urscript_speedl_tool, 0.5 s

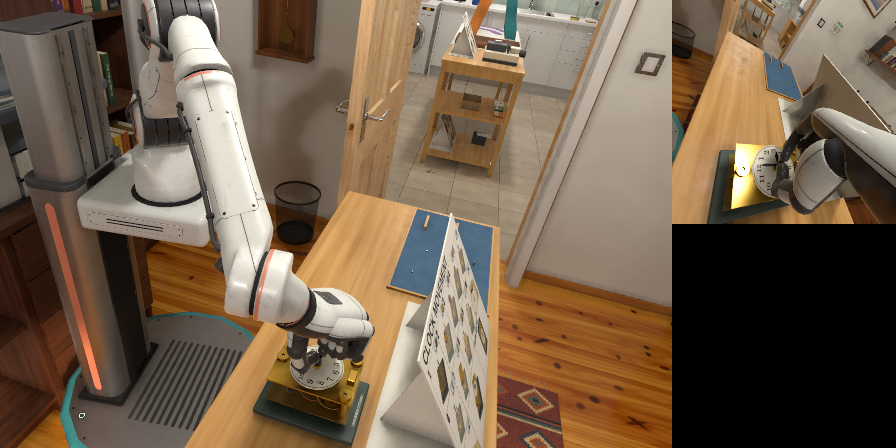R 39 622 535, 3 100 1, 74 -3 67, 0, tips 25 52 155, 28 78 157, 9 64 89, -14 61 80, -31 59 73. Base. Camera 1537, 6 54 84, 99 -10 0

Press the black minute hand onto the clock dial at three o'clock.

speedl(in_tool([0.002, 0.000, 0.017, 0.00, 0.00, 0.00]), a=5)
rq_move(255)
set_thumb([-0.003, 0.000, 0.002])
set_index([-0.001, -0.002, -0.002])
set_middle([0.000, 0.000, 0.000])
set_ring([0.000, 0.000, 0.000])
set_little([0.000, 0.000, 0.000])
set_base([0.000, 0.000, 0.000])
